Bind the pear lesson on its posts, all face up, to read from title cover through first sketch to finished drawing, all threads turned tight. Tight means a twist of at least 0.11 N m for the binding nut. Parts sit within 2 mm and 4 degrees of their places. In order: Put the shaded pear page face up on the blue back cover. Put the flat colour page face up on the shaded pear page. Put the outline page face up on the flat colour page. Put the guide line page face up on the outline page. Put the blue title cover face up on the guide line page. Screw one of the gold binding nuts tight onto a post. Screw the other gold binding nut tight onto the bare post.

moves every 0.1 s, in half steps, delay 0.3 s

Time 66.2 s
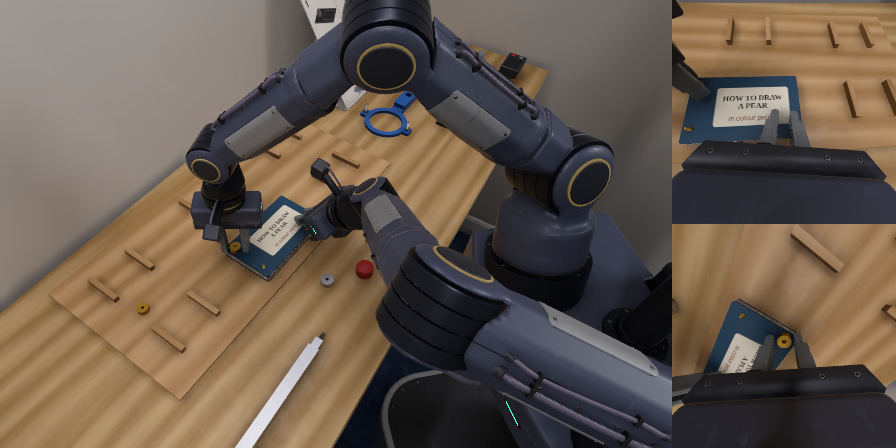C550 R458673378500600500404500472028e514559368 L488672398447570547566500575015e526590304

R501498498500382500500
R504498499500382498500
R504498499500380498500
R502498500500382500500
R502498500500380500500
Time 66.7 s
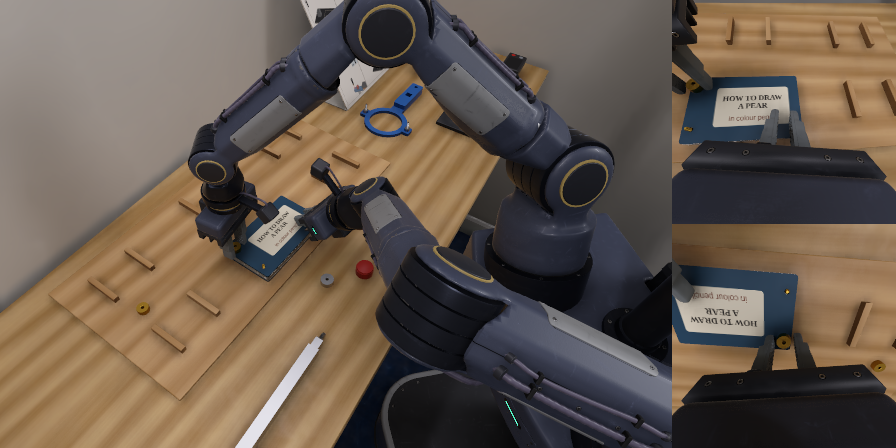C550 R458673378500600500480500402028e514559379 L488672398447570547566500575015e526590304

R502498500500382500500
R501498498500384500500
R501498498500382500500
R502498500498384500500
R502498500498382500500
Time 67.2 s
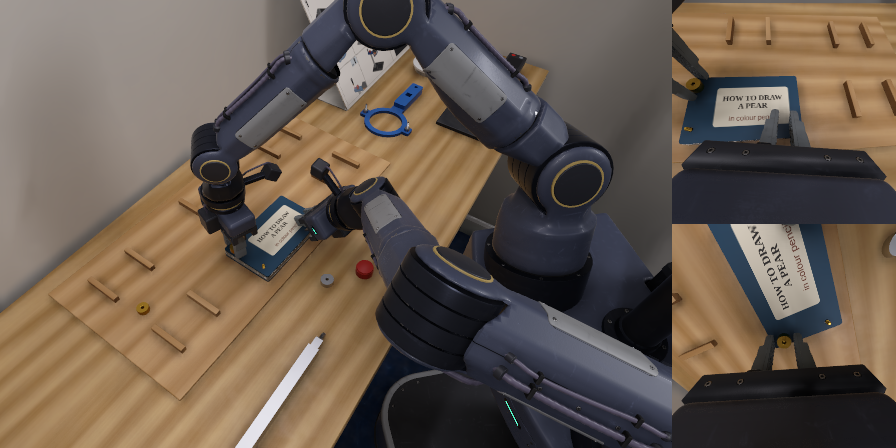C550 R458672378500600500578500437028e515560389 L488672398447570547566500575015e526590304

R504498499500380500500
R503498497500384500500
R501500498500380500500
R502500500500380500500
R502498500500380500500
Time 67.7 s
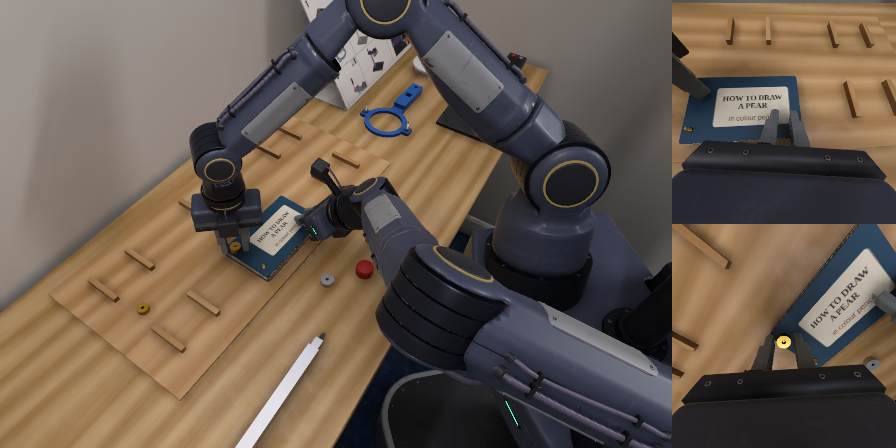C550 R458672378500600500593500538028e515564398 L488672398447570547566500575015e526590304

R502498500500380500500
R501498498500380500500
R501498498500386500473
R501498498500424500500
R502498500500468500500
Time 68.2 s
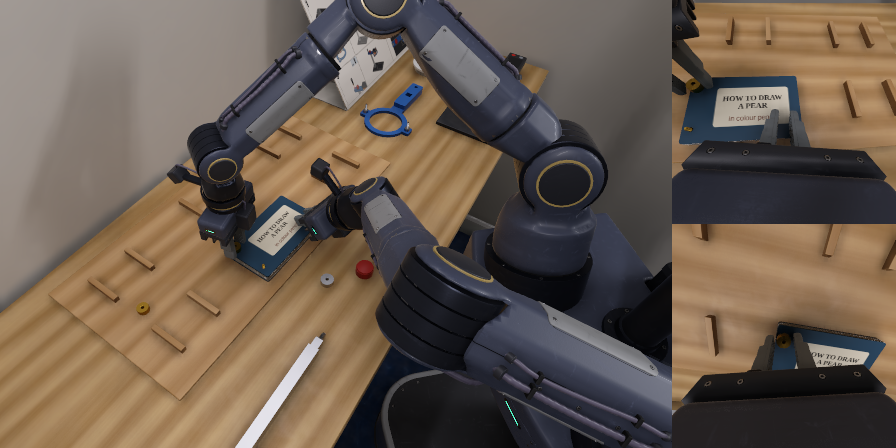C550 R458672378500600500510500599028e516568406 L488672398447570547566500575015e526590304

hold
R502498500500506500500
R502498500500546500500
R502498500500592500500
R504498499500616500500
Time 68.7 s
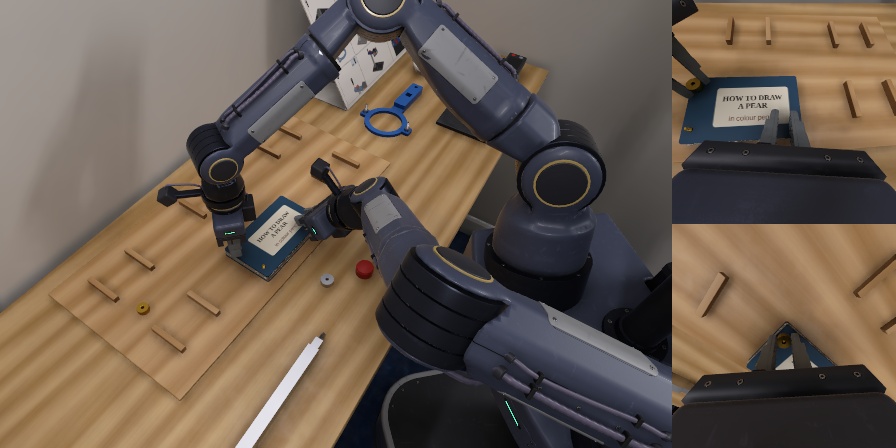C550 R458672378500600500477500597020e516570407 L488672398447570547566500575015e526590304

R504498499500624502500
R504498499500624502500
R504498499500624500500
R502498500500622500500
R502498500500622500500
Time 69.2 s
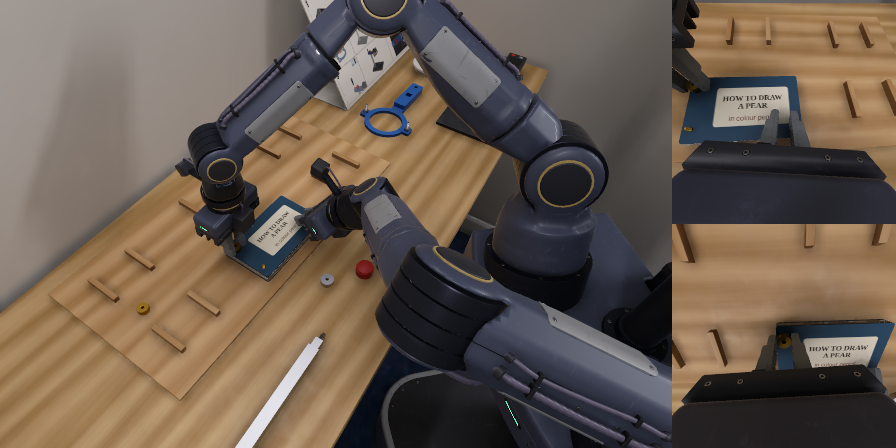C550 R458672378500600500569500572020e516565401 L488672398447570547566500575015e526590304

R502498500502622500500
R502498500502622500500
R502498500500622500500
R502498500500624500500
R501498498502624500500
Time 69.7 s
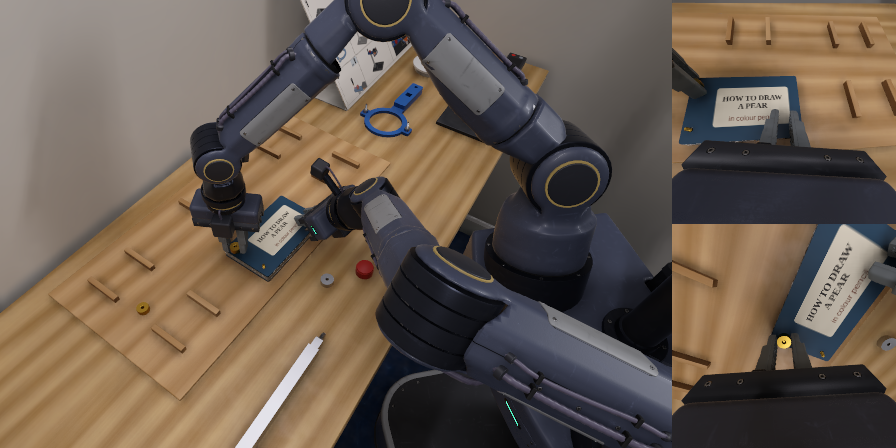C550 R458672378500600500595500470020e515561392 L488672398447570547566500575015e526590304

R501498498502624500500
R501498498500624500500
R502498500500624500500
R502498500500620500500
R502498500502622500500
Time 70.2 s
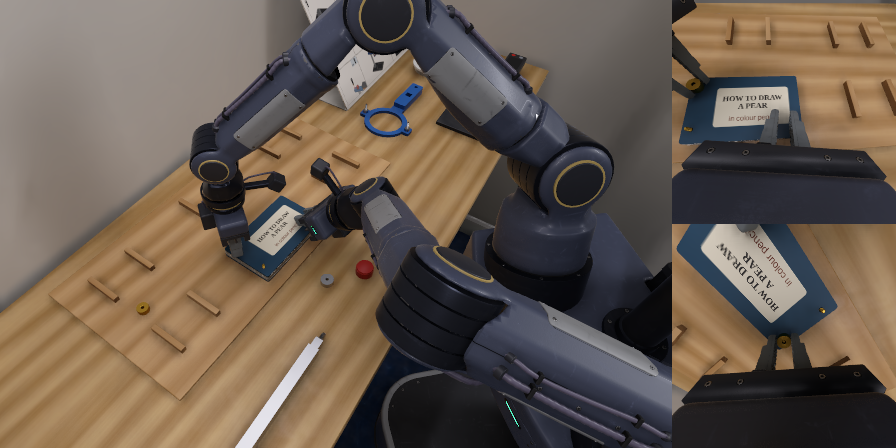C550 R458672378500600500513500401020e514559383 L488672398447570547566500575015e526590304

R502498500502622500500
R502498500502622500500
R503498497502622500500
R503498497502622500500
R504498499502622500500
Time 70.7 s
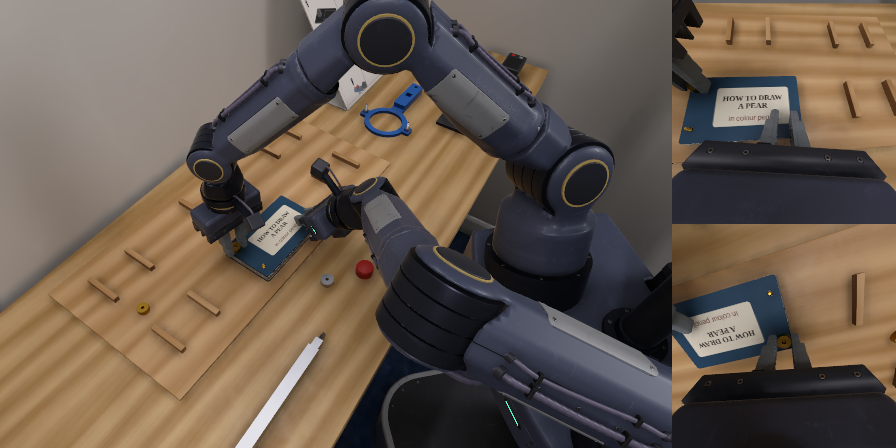C550 R458673378500600499417500444020e514559372 L488672398447570547566500575015e526590304

R502498500502622500500
R502498500502624500500
R502498500502624500500
R502498500502624500500
R502498500502616500500
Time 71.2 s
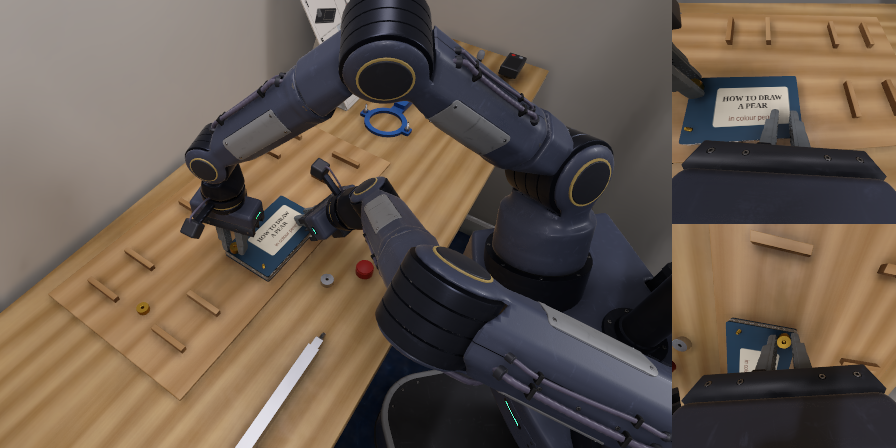C550 R458673378500600500414500550020e514561360 L488672398447570547566500575015e526590304

R502498500502578501500
R502498500500534502500
hold
hold
R504498499500498500510
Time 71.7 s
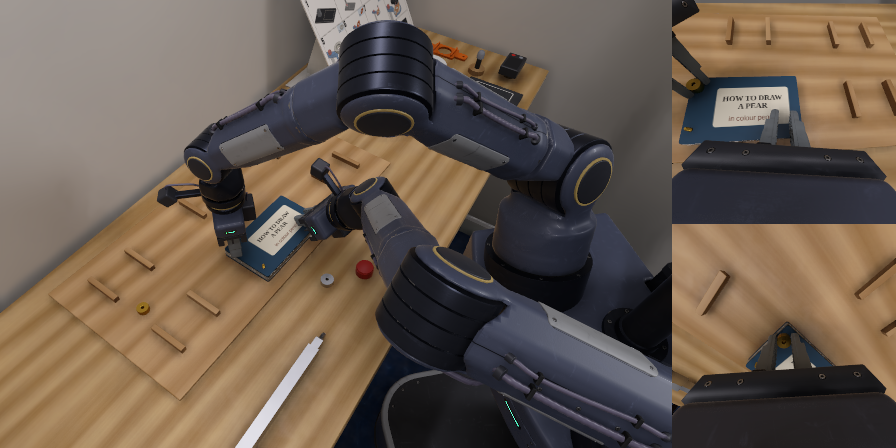C550 R458673378500600500476500597020e513564352 L488672398447570547566500575015e526590304

R504498499500498500507
hold
hold
R501498498500494500500
R501498498500456500500
R502498500500410500500
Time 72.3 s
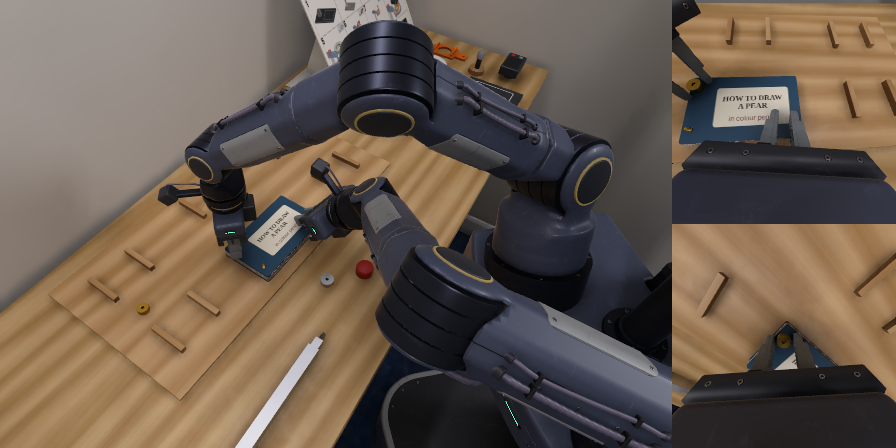C550 R458673378500600500476500597030e513564352 L488672398447570547566500575015e526590304

R502498500500384500500
R500498500500378500500
R501498498500376500500
R501498498500376500500
R503498497500376500500
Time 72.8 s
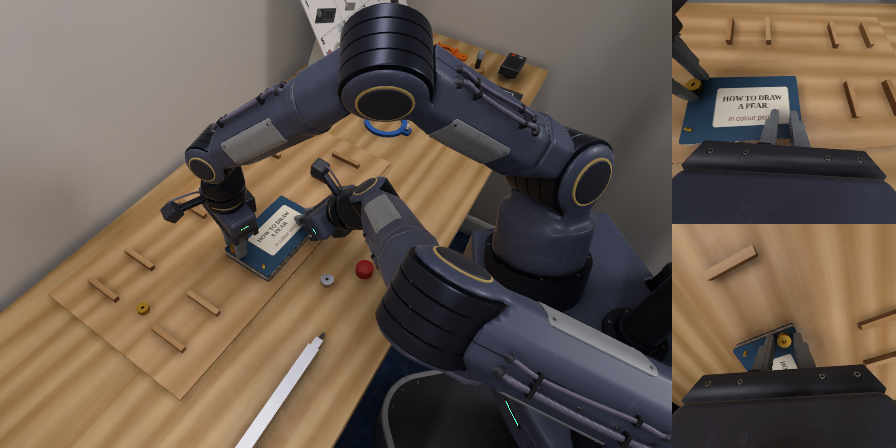C550 R458673378500600500422500562027e513561360 L488672398447570547566500575015e526590304

R502498500498376500500
R502498500498378500500
R502498500500376500500
R501498498500378500500
R501498498500378500500e500504533
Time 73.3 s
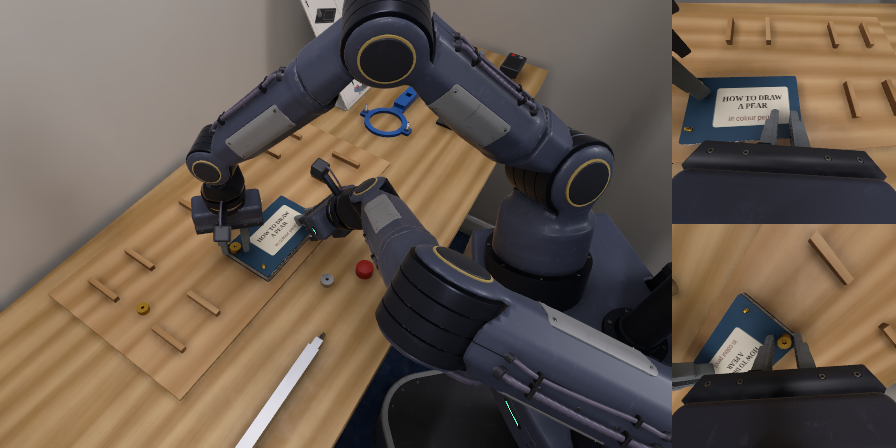C550 R458673378500600500410500456027e514559372 L488672398447570547566500575015e526590304

R502498500500374500500
R504498499500378500500
R502498500500376500500
R501498498500376500500
R502498500500380500500
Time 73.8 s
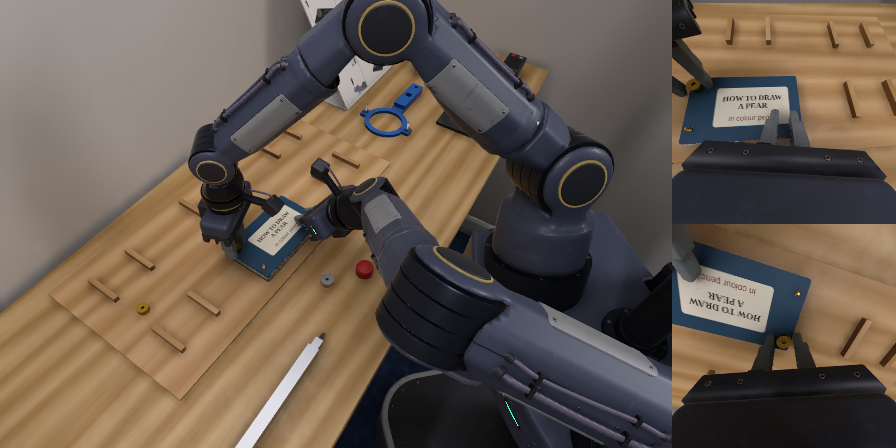C550 R458673378500600500500500400027e515559382 L488672398447570547566500575015e526590304

R502498500500378500500
R502498500500376500500
R501498498500380500500
R504498499500378500500
R504498499500376500500
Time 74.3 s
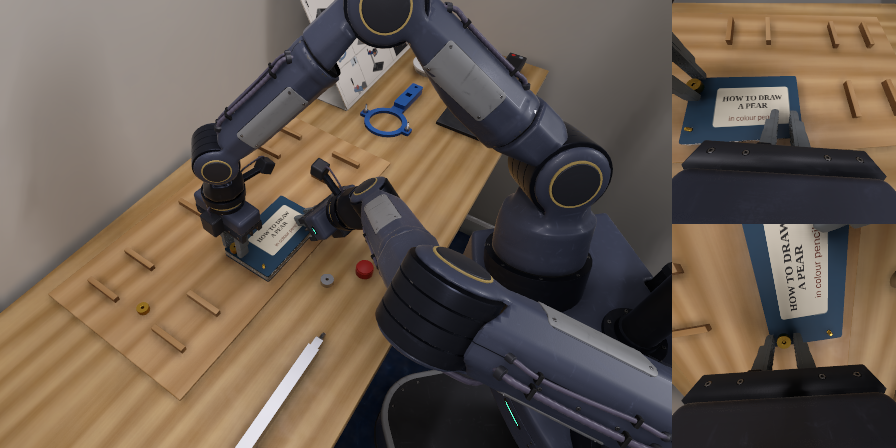C550 R458673378500600500591500457027e515561392 L488672398447570547566500575015e526590304

R502498500500376500500
R501498498500378500500
R501498498500380500500
R502498500500378500500
R502500500500378500500
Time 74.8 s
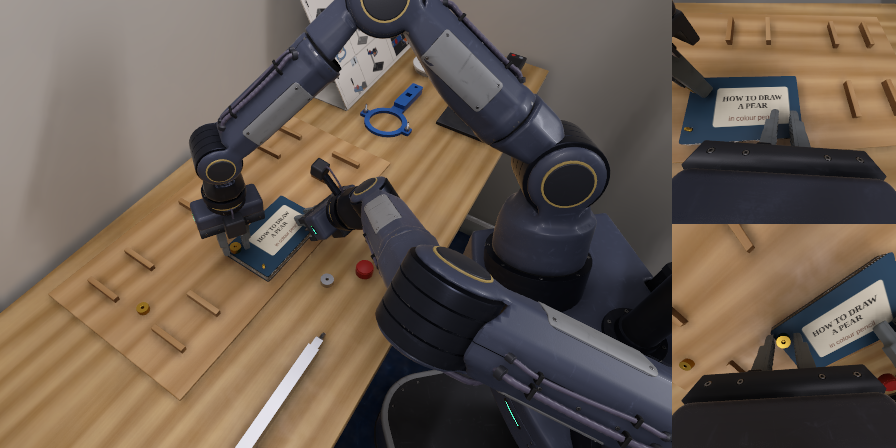C550 R458673378500600500578500563027e516565401 L488672398447570547566500575015e526590304

R502500500500382500473
R501498498500420500500
R501498498500466500500
R502498500
hold
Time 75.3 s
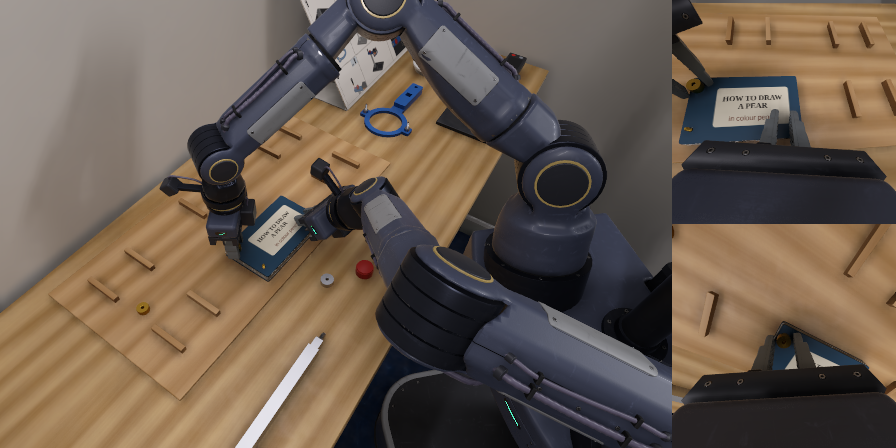C550 R458673378500600500482500598027e516569407 L488672398447570547566500575015e526590304

hold
R504498499500506500500
R504498499500546500500
R504498499500592500500
R504498499500616500500
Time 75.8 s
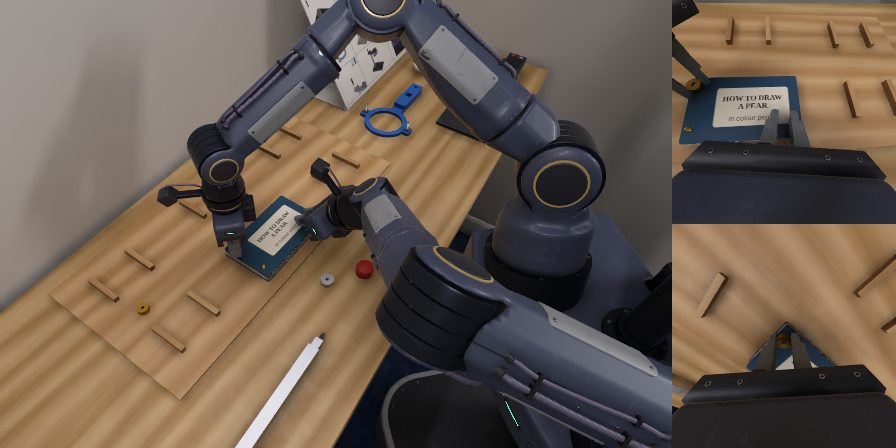C550 R458673378500600500476500597020e516569407 L488672398447570547566500575015e526590304

R502498500500624500500
R502498500500624500500
R502498500500622500500
R502498500500624500500
R502498500502624500500
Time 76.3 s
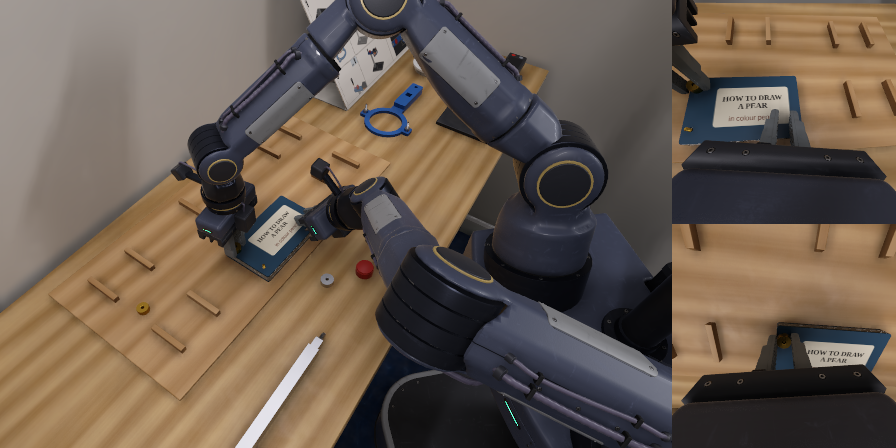C550 R458673378500600500560500580020e516565401 L488672398447570547566500575015e526590304

R501498498502624500500
R501498498502624500500
R501498498502622500500
R502498500502622500500
R502498500500624502500
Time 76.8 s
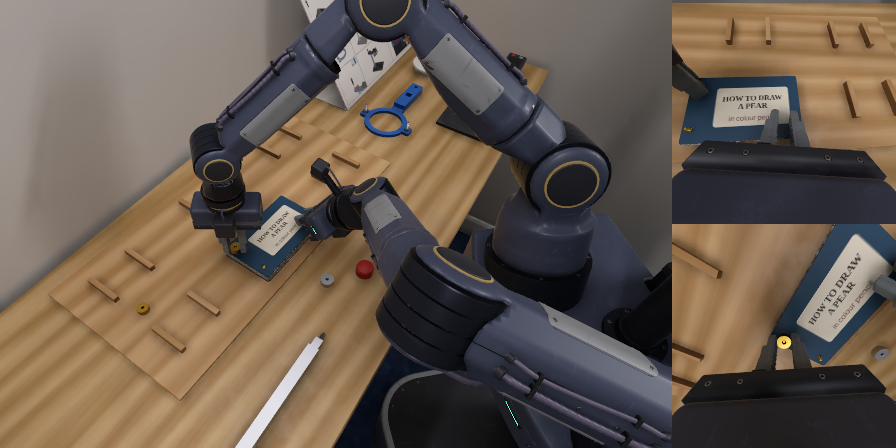C550 R458673378500600500598500480020e515562392 L488672398447570547566500575015e526590304

R502498500500624502500
R502498500502622500500
R502498500502624500500
R502498500502622500500
R502498500502624500500
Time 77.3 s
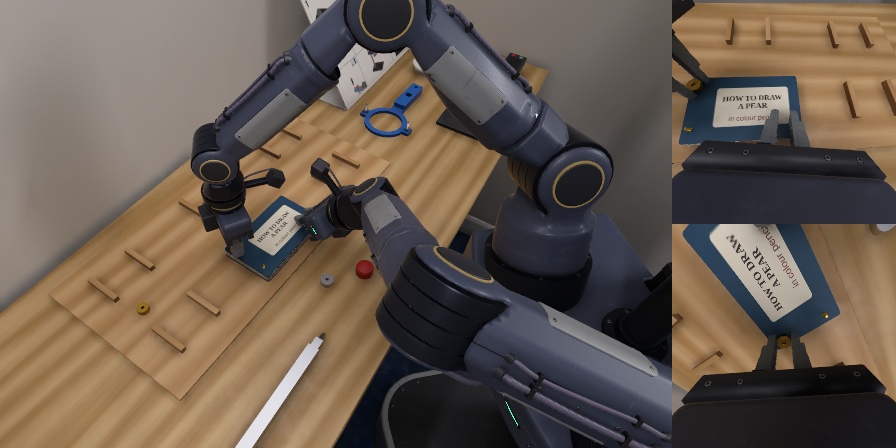C550 R458673378500600499525499403020e514559383 L488672398447570547566500575015e526590304

R502498500502624501500
R502498500502622501500
R502498500502624500500
R502498500500622500500
R502498500500624500500
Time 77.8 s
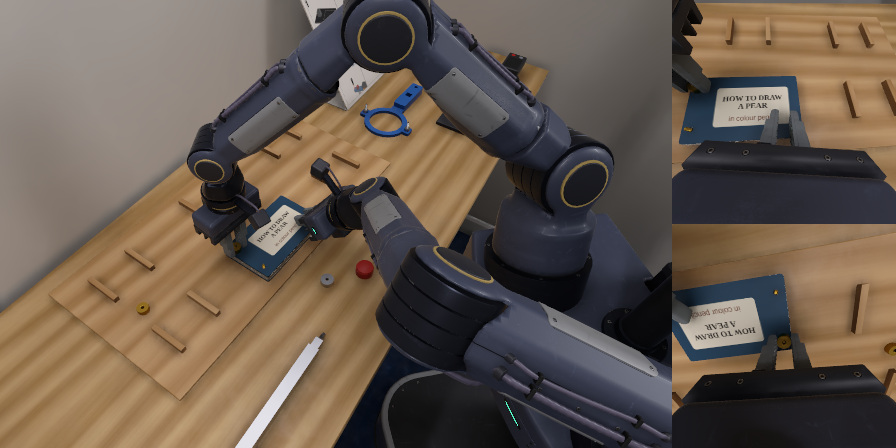C550 R458673378500600500423500436020e514559371 L488672398447570547566500575015e526590304

R504498499502620500500
R503498497502622500500
R503498497502622500500
R504498499500622500500
R502498500500616500500
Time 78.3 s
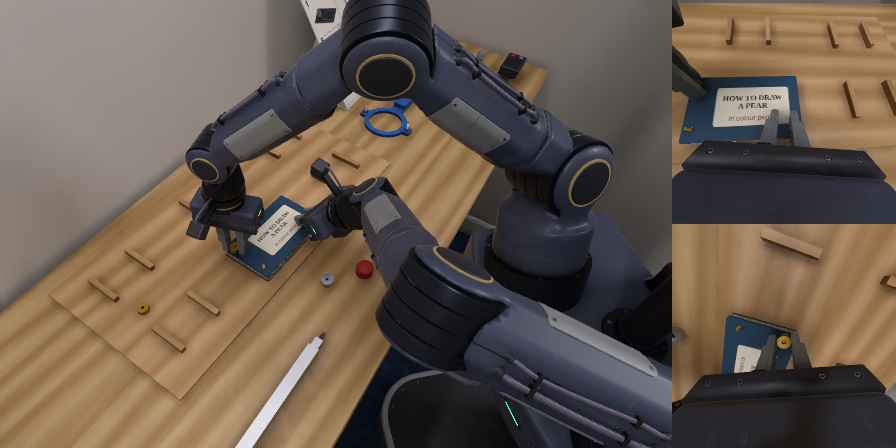C550 R458673378500600500409500541020e514561360 L488672398447570547566500575015e526590304

R502498500502578500500
R502498500502532500500
hold
hold
R502498500500500500510
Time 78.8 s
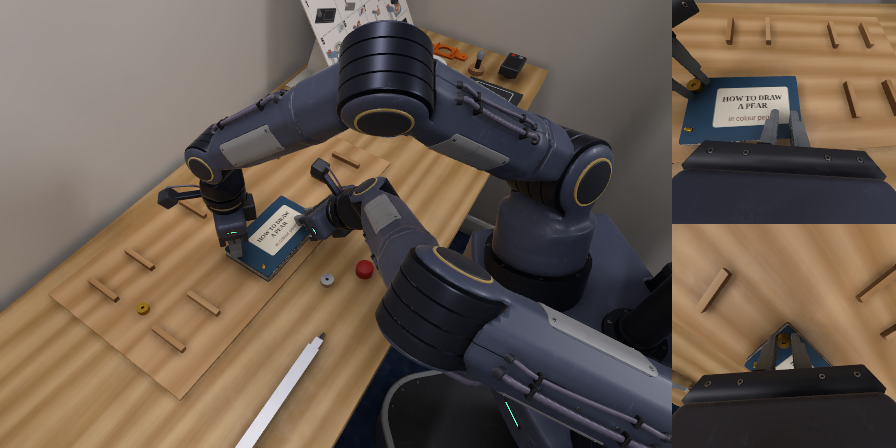C550 R458673378500600500476500597020e513564352 L488672398447570547566500575015e526590304

R502498500500500500507
hold
hold
hold
hold
R503498497500494500500
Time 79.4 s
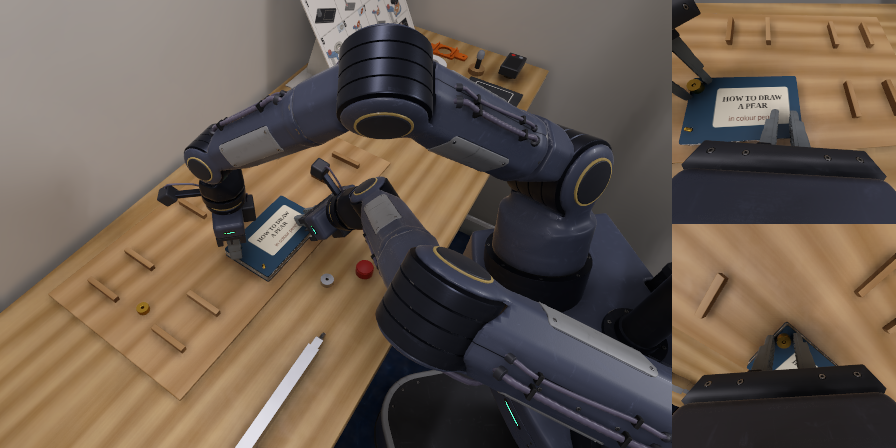C550 R458673378500600500476500597030e513564352 L488672398447570547566500575015e526590304

R504498499500454500500
R502498500500408500500
R502498500500382500500
R501498498500376500500
R501498498498378500500
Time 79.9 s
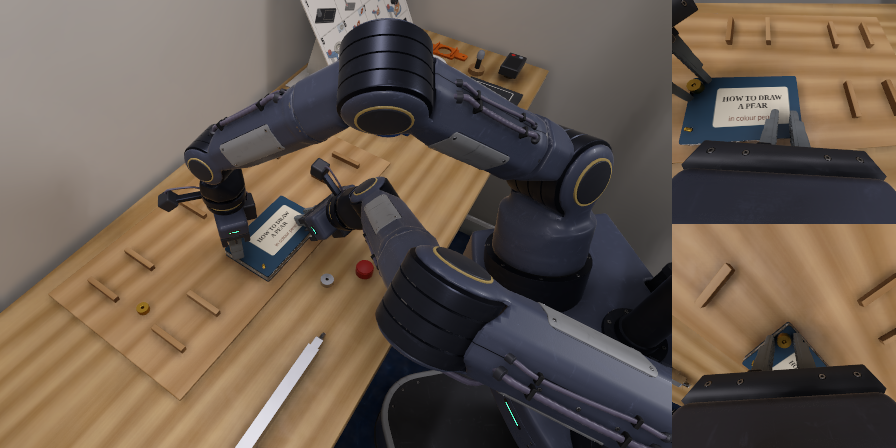C550 R458673378500600500447500585027e513563355 L488672398447570547566500575015e526590304

R502498500498378500500
R502498500500378500500
R502496500500378500500
R501498498500378500500
R502498500500376500500
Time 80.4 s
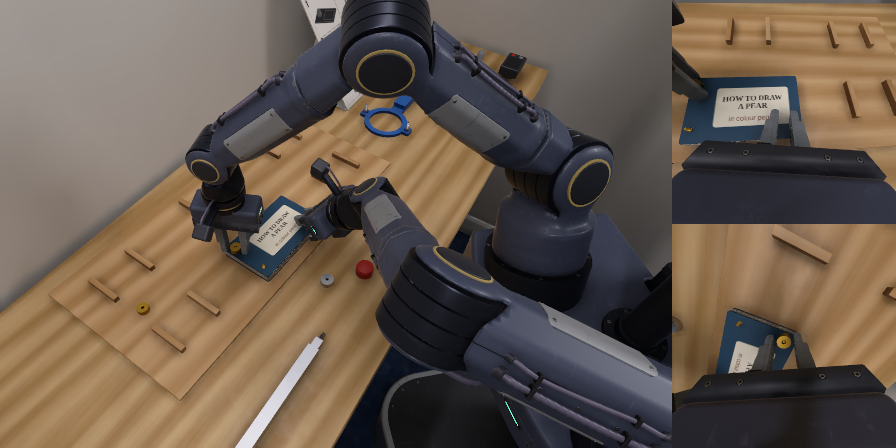C550 R458673378500600500401500488027e514560367 L488672398447570547566500575015e526590304

R503498497500378500500
R502498500498378500500
R502498500500376500500
R502498500500376500500
R503498497500378498500
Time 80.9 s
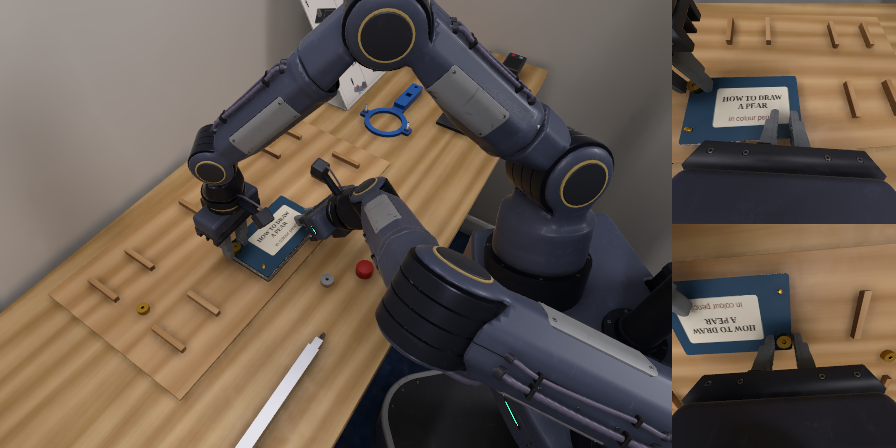C550 R458673378500600500467500406027e514559378 L488672398447570547566500575015e526590304

R502498500500378500500
R502498500500376500500
R503498497500376500500
R501498498500378500500
R501498498500376500500
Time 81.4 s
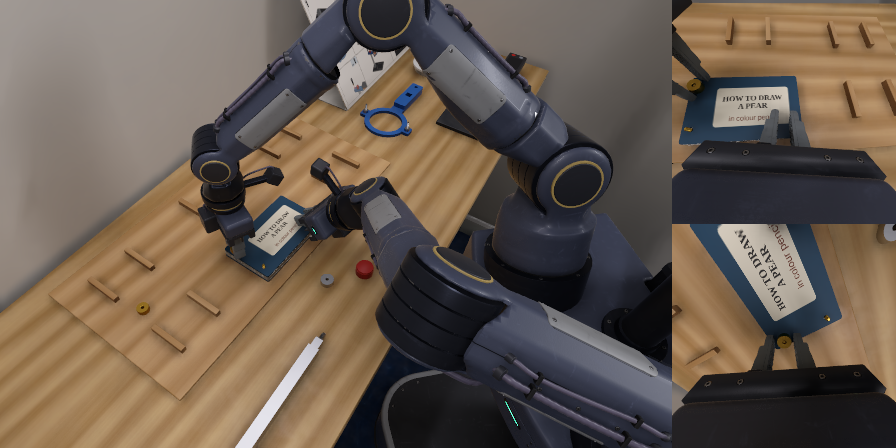C550 R458673378500600500572500430027e515561389 L488672398447570547566500575015e526590304

R502498500500378500500
R502498500500376500500
R502498500500378500500
R501498498500378500500
R501498498498378500500
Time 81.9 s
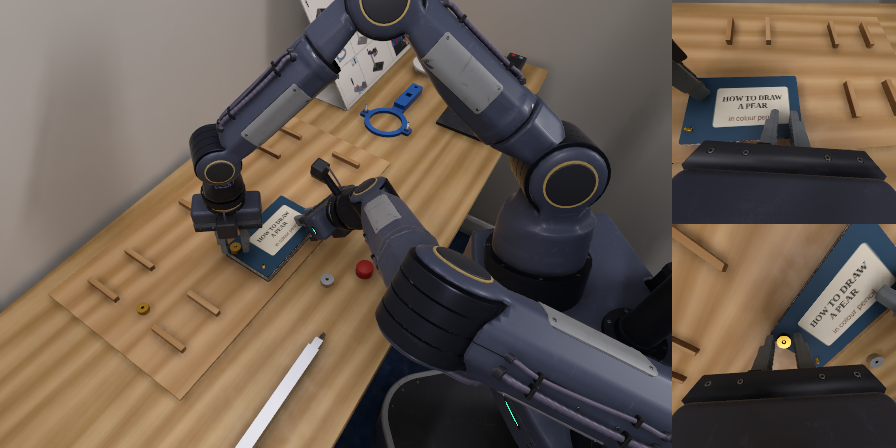C550 R458673378500600500594500534027e515564398 L488672398447570547566500575015e526590304

R504498499500378498500
R502500500500378500500
R501500498500384500473
R502498500500422500500
R501496498500468500500
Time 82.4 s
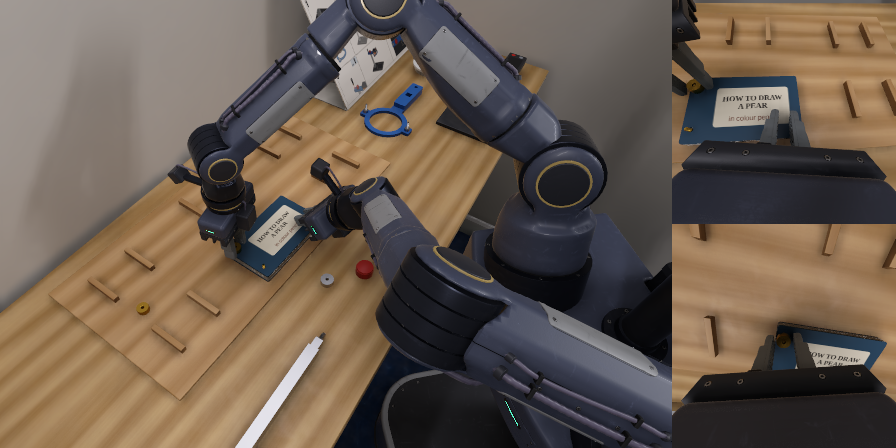C550 R458673378500600500511500599027e516569406 L488672398447570547566500575015e526590304

R501498498
R501498498500504500500
R501498498500542500500
R501498498500586500500
R501498498500612502500
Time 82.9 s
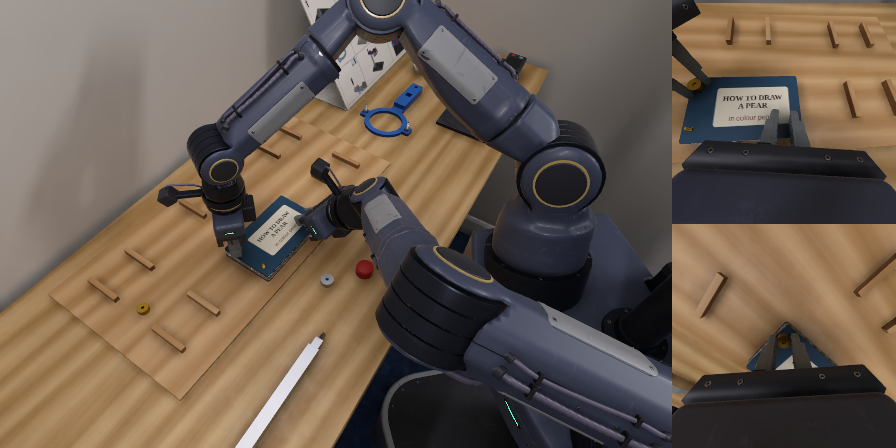C550 R458673378500600500477500597020e516570408 L488672398447570547566500575015e526590304

R501498498500614502500
R501498498500614500500
R502498500500614500500
R502498500500614500500
R502498500502618500500
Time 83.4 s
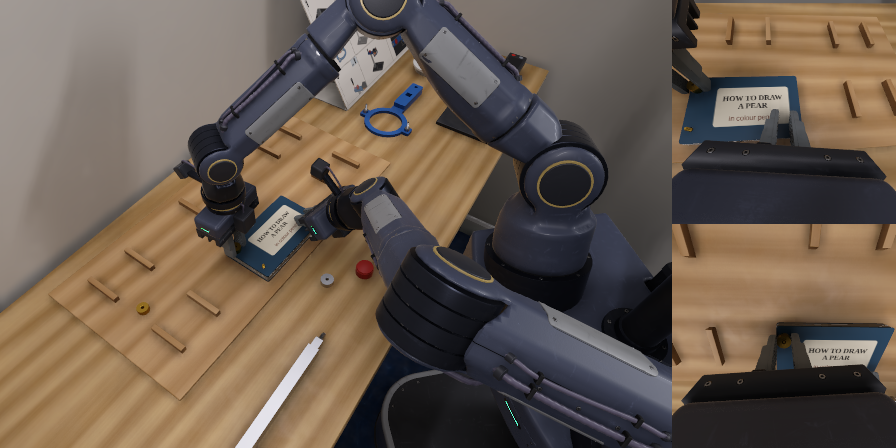C550 R458673378500600500564500577020e515566402 L488672398447570547566500575015e526590304

R502498500502618500500
R504498499502614500500
R504498499502614500500
R504498499502616500500
R504498499502616500500
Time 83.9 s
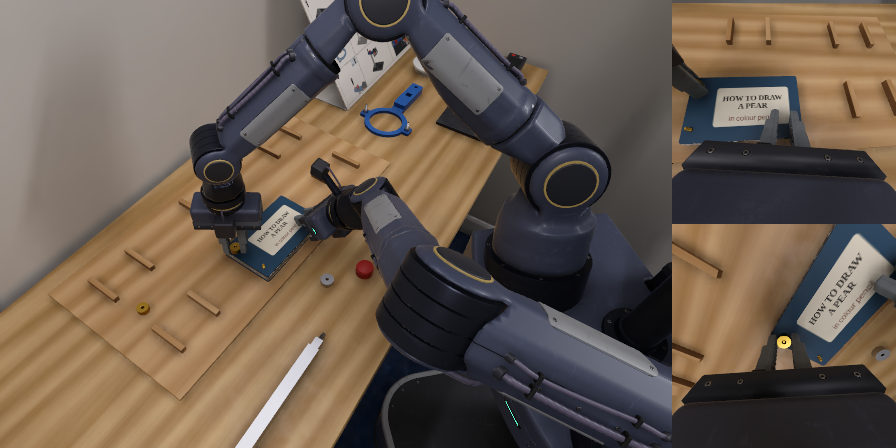C550 R458673378500600500599500483020e515562394 L488672398447570547566500575015e526590304

R502498500500612500500
R502498500500616500500
R502498500502616500500
R502498500502616500500
R504498499502616500500
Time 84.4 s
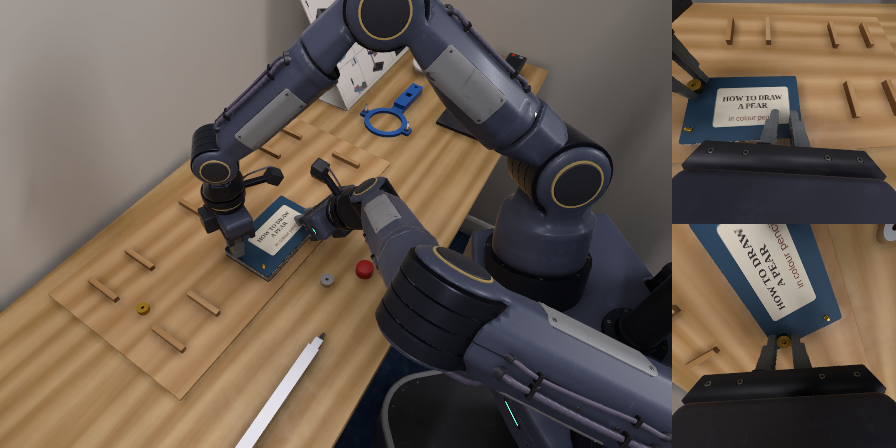C550 R458673378500600499535499406020e515560385 L488672398447570547566500575015e526590304

R504498499502616500500
R504498499502616500500
R502498500502614500500
R502498500502616500500
R502498500502614500500
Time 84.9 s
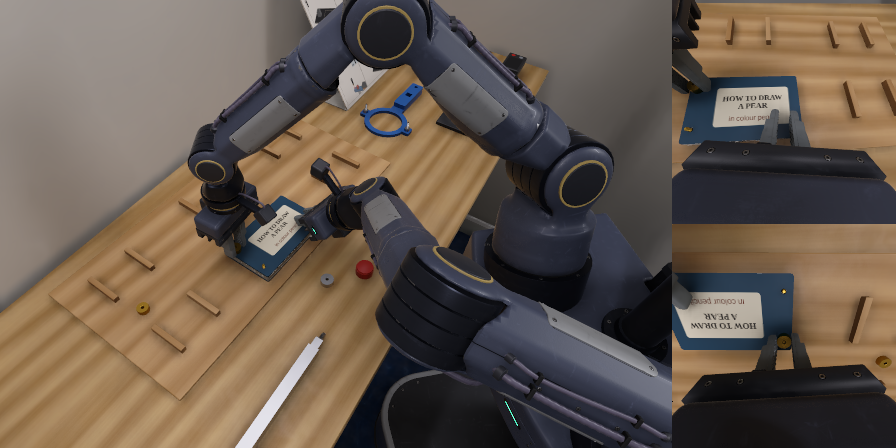C550 R458673378500600499436500423020e514559375 L488672398447570547566500575015e526590304

R502498500502616500500
R502498500502614500500
R502498500502616500500
R501498498502616500500
R501498498502618500500
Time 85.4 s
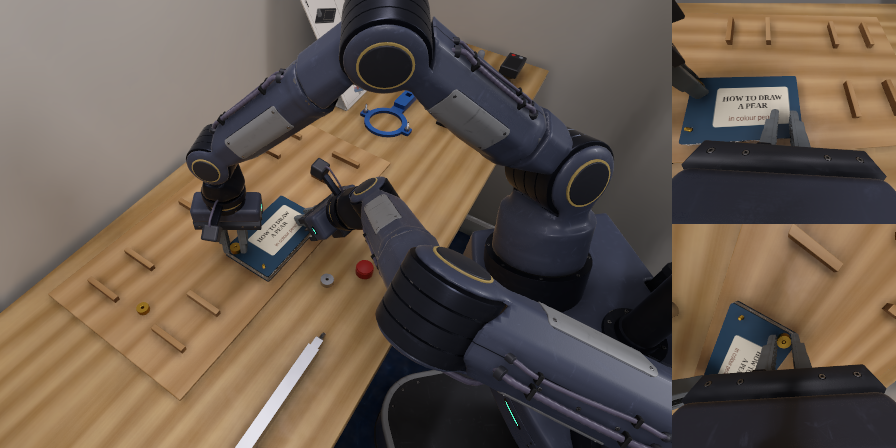C550 R458673378500600500402500517020e514560364 L488672398447570547566500575015e526590304

R503498497500616500500
R504498499500610502500
R504498499500574502500
R502498500500530500500
hold
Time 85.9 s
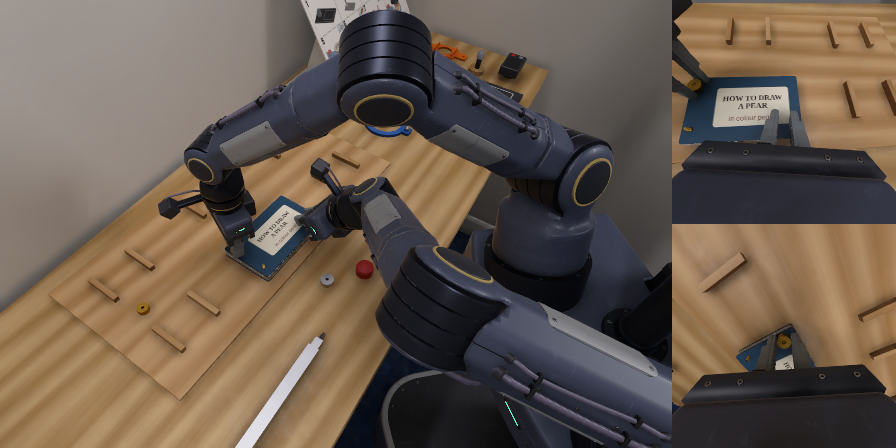C550 R458673378500600500465500594019e513564353 L488672398447570547566500575015e526590304

hold
R502498500500528500500
R501498498500550500500
R501498498500540500500
hold
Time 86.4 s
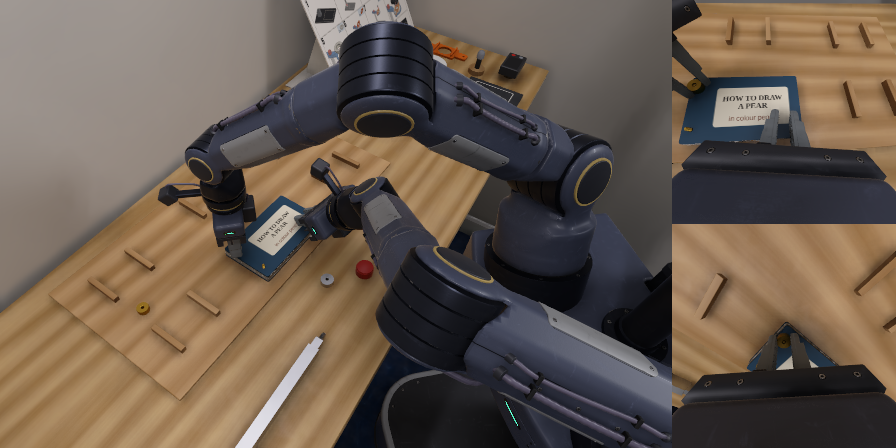C550 R458673378500600500484500599019e513565352 L488672398447570547566500575015e526590304

hold
hold
hold
R503498497500528500500
R503498497500550500500
R503498497500540500500
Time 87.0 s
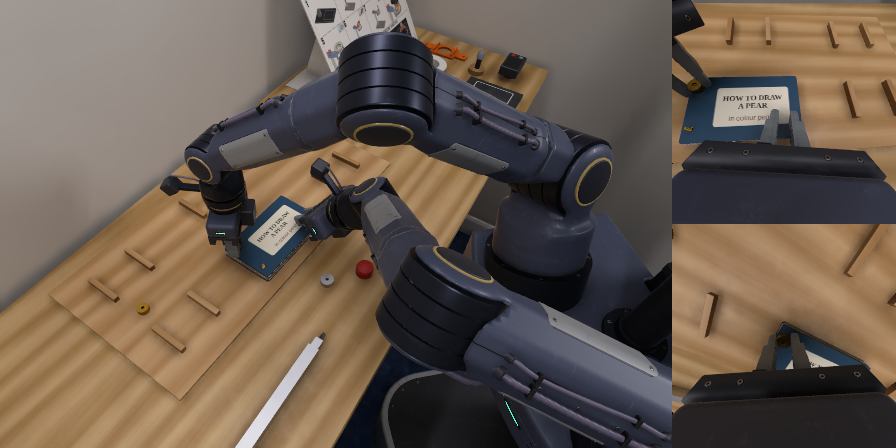C550 R458673378500600500502500600019e513565350 L488672398447570547566500575015e526590304

R503498497500518500500
hold
hold
R501498498500502500517
hold
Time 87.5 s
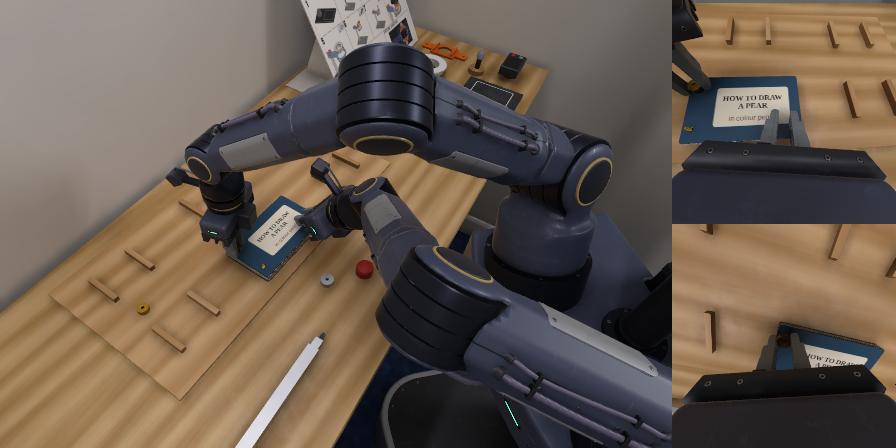C550 R458673378500600500526500597019e513567348 L488672398447570547566500575015e526590304

hold
hold
R502496501500498500500
R502484501500492500500
R501472498500478500500
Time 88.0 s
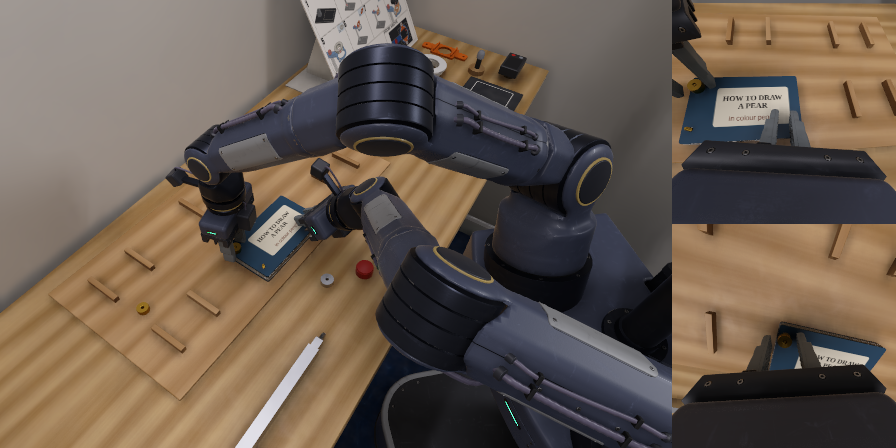C550 R458673377500600500526500596036e513567348 L488672398447570547566500575015e526590304

R493470489500440500500
R481476482500404500500e502490516
R468486471500386500500
R457496459500382500500
R444502450500382500500
